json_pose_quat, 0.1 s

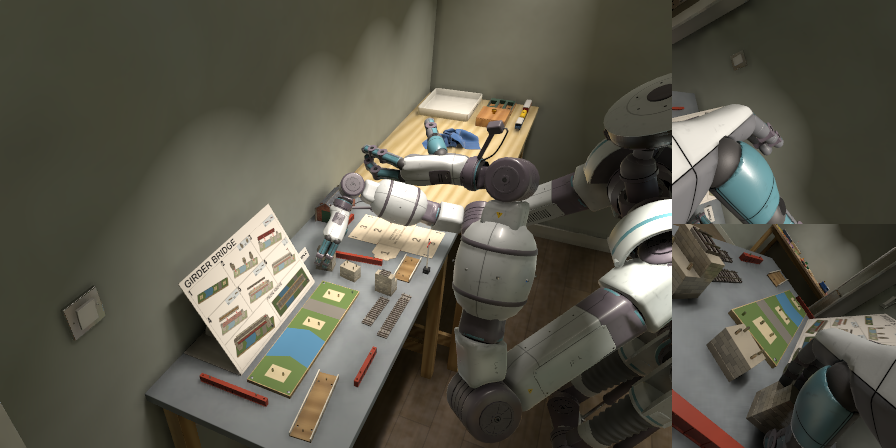R 904 -147 891, 32 13 -94, 2 99 14, 57, tips 21 19 153, 30 97 155, 6 97 154. L 635 188 1489, 57 -82 11, -80 -51 31, 119, tips 21 14 152, 30 -130 154, 6 -130 154. Camera 504 1187 1939, 22 -81 -55, -97 -25 -2
{"right": {"position": [0.904, -0.147, 0.891], "rotation": [0.159, 0.020, 0.985, 0.070], "gripper": 0.057, "thumb": [0.021, 0.019, 0.153], "index": [0.030, 0.097, 0.155], "middle": [0.006, 0.097, 0.154]}, "left": {"position": [0.635, 0.188, 1.489], "rotation": [0.446, 0.634, -0.212, 0.595], "gripper": 0.119, "thumb": [0.021, 0.014, 0.152], "index": [0.030, -0.130, 0.154], "middle": [0.006, -0.130, 0.154]}}

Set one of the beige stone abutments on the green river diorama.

{"right": {"position": [0.904, -0.147, 0.889], "rotation": [0.159, 0.021, 0.985, 0.070], "gripper": 0.058}, "left": {"position": [0.636, 0.188, 1.489], "thumb": [0.021, 0.013, 0.152]}}
